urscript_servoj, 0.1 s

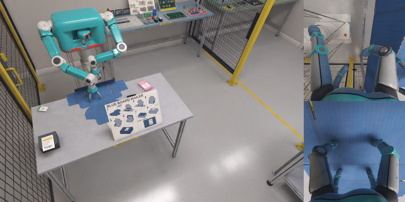R joints 55 7 -60 48 53 -77 3, 494 -59 865, 1 0 -100, 70 71 1, 99, tips 0 -57 123, 57 0 123, 0 56 123, -56 0 123. L joints 55 16 -81 97 -124 85 136, 310 16 906, -1 2 -100, 71 70 1, 46, tips 0 30 111, 91 0 113, 0 -29 111, -102 0 103. Torso joints 612. Base. Camera 1817 -199 2185, -59 33 -74, 44 90 5
servoj([0.9617, 0.1170, -1.0518, 0.8452, 0.9185, -1.3374, 0.0466]) # right
rq_move(54) # right
set_thumb([0.000, -0.057, 0.123]) # right
set_index([0.057, 0.000, 0.123]) # right
set_middle([0.000, 0.056, 0.123]) # right
set_ring([-0.056, 0.000, 0.123]) # right
servoj([0.9678, 0.2825, -1.4161, 1.6898, -2.1633, 1.4916, 2.3760]) # left
rq_move(162) # left
set_thumb([0.000, 0.030, 0.111]) # left
set_index([0.091, 0.000, 0.113]) # left
set_middle([0.000, -0.029, 0.111]) # left
set_ring([-0.102, 0.000, 0.103]) # left
set_torso([0.612])
set_base([0.000, 0.000, 0.0000])

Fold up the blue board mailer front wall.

servoj([0.9564, 0.0969, -1.0639, 0.8060, 0.9043, -1.3129, 0.0503]) # right
rq_move(55) # right
set_index([0.052, 0.000, 0.125]) # right
set_ring([-0.050, 0.000, 0.124]) # right
servoj([0.9416, 0.3207, -1.4304, 1.7781, -2.1936, 1.4952, 2.4292]) # left
set_index([0.095, 0.000, 0.109]) # left
set_ring([-0.101, 0.000, 0.102]) # left
set_base([0.000, 0.000, 0.0002])
